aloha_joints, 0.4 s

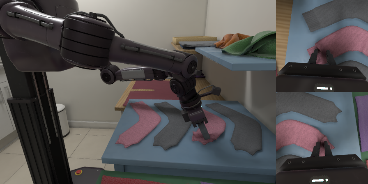R joints 76 25 -95 70 -55 -25 129, 649 -123 161, 43 0 -90, -1 -100 0, 15. L joints 24 0 -17 78 2 -77 15, 644 116 161, 43 0 -90, -1 -100 0, 29. Torso joints 723. Base. Camera 490 -664 510, -14 93 -33, 99 13 -4
[0.417, -0.004, -0.299, 1.365, 0.031, -1.338, 0.264, 0.27, 1.325, 0.434, -1.664, 1.216, -0.961, -0.439, 2.250, 0.14, 0.723, 0.000, 0.000, 0.000]

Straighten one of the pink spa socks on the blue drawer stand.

[0.417, -0.005, -0.297, 1.359, 0.031, -1.335, 0.263, 0.23, 1.322, 0.430, -1.666, 1.211, -0.963, -0.442, 2.250, 0.10, 0.723, 0.000, 0.000, 0.000]
